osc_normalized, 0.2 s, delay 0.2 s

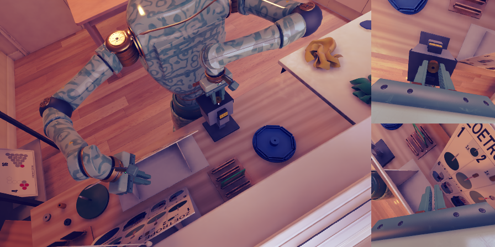R 517 -373 988, 17 38 -91, 91 -41 0, 8. L 346 -3 948, 5 0 -100, 1 -100 0, 26. Base. Camera 777 -241 1609, -52 10 -85, 45 88 -17

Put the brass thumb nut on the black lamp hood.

[0.000, 0.000, 0.000, 0.000, 0.000, 0.000, 0.84, 0.004, -0.003, -0.024, 0.000, 0.000, 0.000, 0.71, 0.000, 0.000, 0.000]
